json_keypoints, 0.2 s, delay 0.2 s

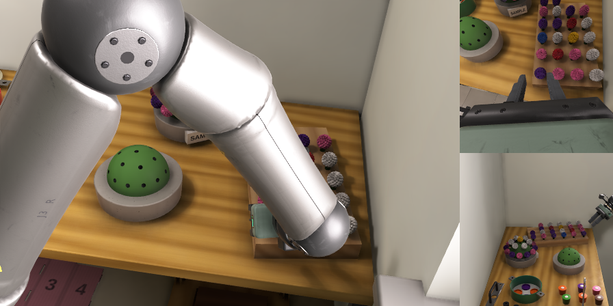R 387 -318 135, 71 23 -67, 30 -95 -1, 38. Camera -218 -307 736, 78 9 -62, 14 -99 4
{"arm": {"points": [302.5, -345.0, 216.0, 378.7, -290.3, 135.7, 396.0, -345.7, 135.3]}}

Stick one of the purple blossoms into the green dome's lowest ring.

{"arm": {"points": [304.3, -342.9, 207.9, 383.1, -287.2, 130.8, 400.9, -342.4, 130.9]}}
